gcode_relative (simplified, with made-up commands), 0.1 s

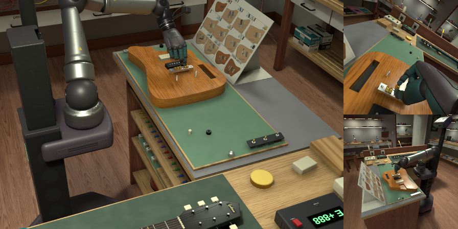R 498 109 964, 16 -13 -98, -4 -99 13, 2, tips 15 34 124, 16 59 126, 6 43 69, -10 41 61, -21 40 56. Base. Camera -184 -1321 1831, 33 74 -58, 92 -39 2

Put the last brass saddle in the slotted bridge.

G91 G1 X0.0 Y0.0 Z0.0 A0.0 B0.0 C0.0 S0.6
